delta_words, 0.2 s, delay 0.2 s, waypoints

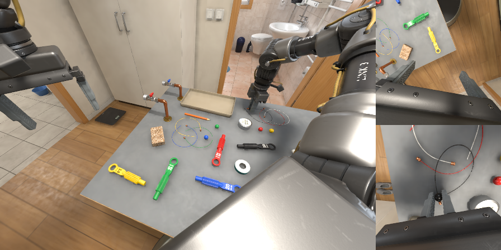R 340 463 570, 0 100 0, 1 0 -100, 18. L -271 195 225, 0 100 0, -86 0 -52, 110. Base. Head -31 46. Camera 488, 0 72 69, 100 0 0

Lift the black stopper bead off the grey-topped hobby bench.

R left 1 up 87 near 2 tipaway 0 close 18 L near 1 B501500500
